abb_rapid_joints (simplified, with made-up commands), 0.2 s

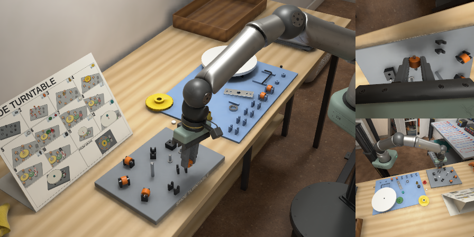R joints 22 58 39 62 -34 62 87, 739 -31 79, 14 4 -99, 95 29 15, 22. Torso joints 465. Base. Camera 1254 827 1003, -39 -69 -61, -87 50 -1
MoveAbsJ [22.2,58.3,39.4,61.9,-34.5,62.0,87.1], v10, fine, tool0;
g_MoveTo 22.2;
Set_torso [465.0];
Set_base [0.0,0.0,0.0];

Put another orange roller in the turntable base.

MoveAbsJ [15.3,65.3,37.8,46.2,-34.4,67.0,85.6], v400, fine, tool0;
g_MoveTo 0.0;
Set_base [-0.1,0.0,0.0];
